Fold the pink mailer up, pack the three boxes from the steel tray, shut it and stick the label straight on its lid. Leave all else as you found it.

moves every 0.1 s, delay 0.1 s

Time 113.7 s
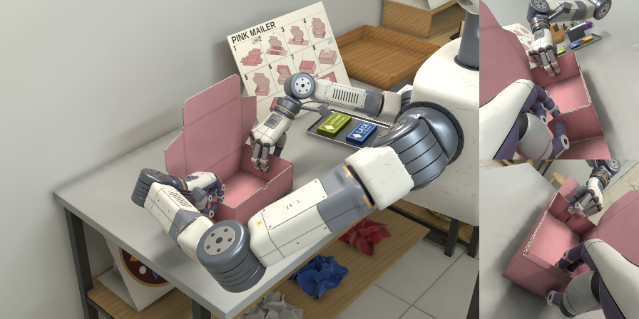C533 R517733600489599492434487426013t518530624i523557623m506558623r490543554l478542551e614706625 L486733555540590517458535416000t518463604i519449609m506455563r490457556l478458551e495687461

R498506504487500507500t503538482i498487495m499488494 Li505520484r499500500
R500507502489501506500t503539482
hold
hold
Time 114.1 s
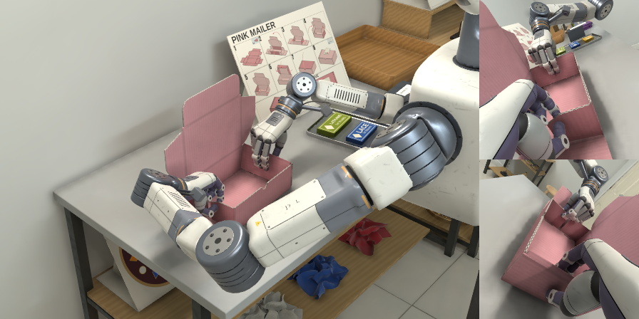C533 R516732600482597483436475428011t516529624i522555623m505556622r490545557l478542551e617708624 L486733555540590517458535416000t518463604i519449609m506455563r490457556l478458551e495687460

hold
R498510502t503534485i499492496m501492496 Lt503484491i504518486m500500499
R498512502t502530488i499494497m501494497 Lt503486493i504516488
R498516502t501527490i499496498m500495498 L500504502t502488494i503514490
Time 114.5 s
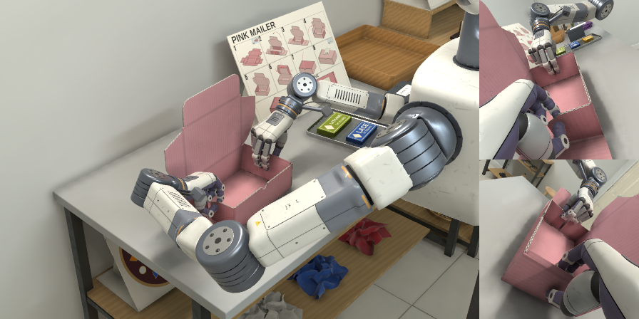C533 R516732600481597483436475428011t517529624i522555623m506556623r490545557l478542551e617708624 L486733555540590517458535416000t518463604i519449609m506455562r489457556l478458551e495687461

R499520502t501525491m500496498 Lt503489495
R499523501497501498500t501523492i500497499m500497498 Lt503490495i503513491
R499524501499501495500t500522493m500497499 Lt503490496i503512492
R498525500501501493500i500498499 Lt503491496
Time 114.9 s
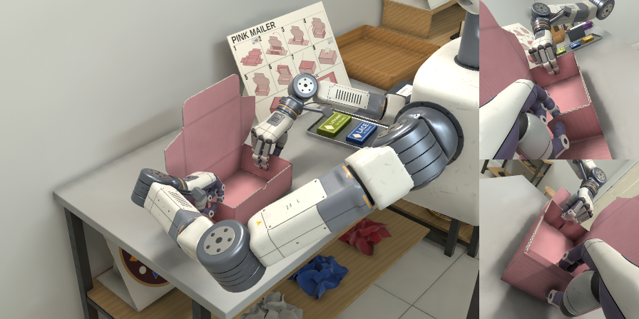C533 R516732600481597485436476427012t517529624i523556623m506557623r490544557l478542551e617708624 L486733555540590518458535416000t517463604i519449609m506455562r489457556l478458551e495687461

R498525500502502491500t500521494m500498499 Li503511492
R499525500501502492500
R499524500500501492500t500520494i500499500
Lt502492497
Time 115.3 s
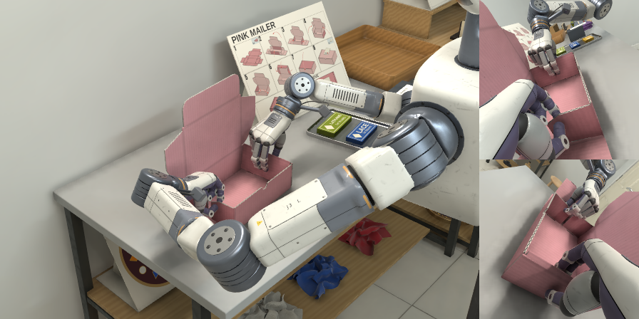C533 R516733600487599492434486427012t517529624i523556623m506557622r490544555l478542551e614706625 L486733555540590518458535416000t517463604i519449609m506455562r489457556l478458551e495687461

Li502511493
R500524501497501497500
hold
hold
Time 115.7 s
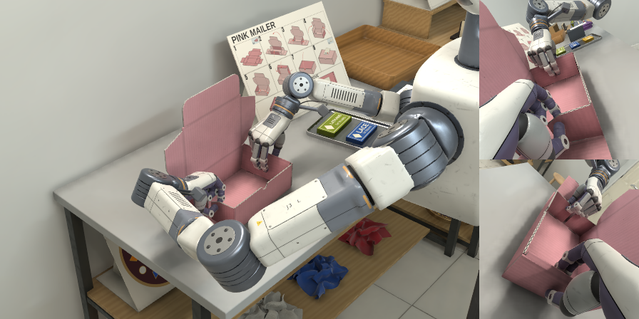C533 R516733600488599493434487426012t518529624i523556623m506557622r490543554l478542551e613706625 L486733555540590518458535416000t517464604i520449609m506455562r489457556l478458551e495687461

hold
R498514502495501497500t501529490i499494498m499494498 Lt503487493i503515488m500500501
R497506503494501499500t502538483i498489495m499489495 L499504502500500500500t504481489i504520483
R497505504490501503500t503539482i498489495
R498506504487500507500t503538482 Li505520483
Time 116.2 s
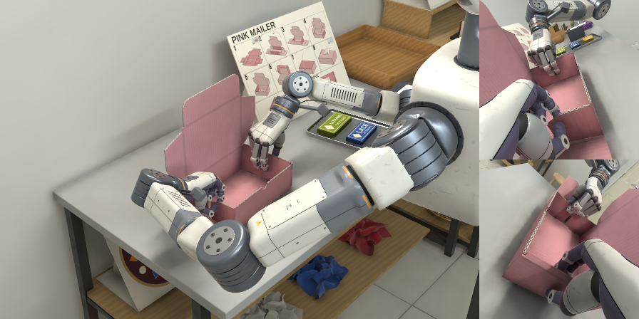C533 R516733601488599491434486427010t517530624i522555623m506556623r490544555l478542551e614707625 L486733555540590518458535416000t518463604i519450609m506455563r489457556l478458551e495687460

R500507502489501506500
Rt504539481
R499508501495502500500
hold
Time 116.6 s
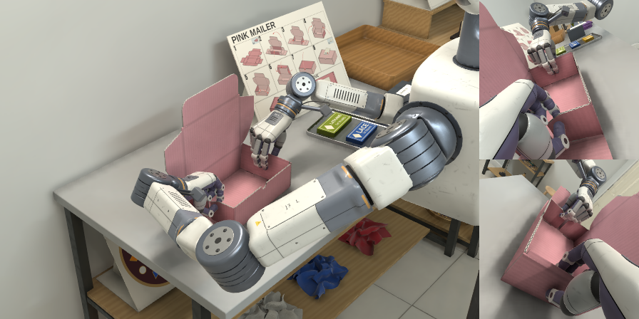C533 R516732601482597483436475428010t517530624i522554623m506555623r490545557l478542551e616708624 L486733555540590518458535416000t518463604i519449609m506455563r489457556l478458551e495687461

hold
R498510502t503534485i500493497m500492495 Lt503484492i504518486
R498512502t502530488i500495498m500494496 Lt503486493i504516488
R498516502t501527490i500496498m499496497 Lt503488494i503515489
R499520502t501525491i499497499m499497498 Lt503489495i503513490
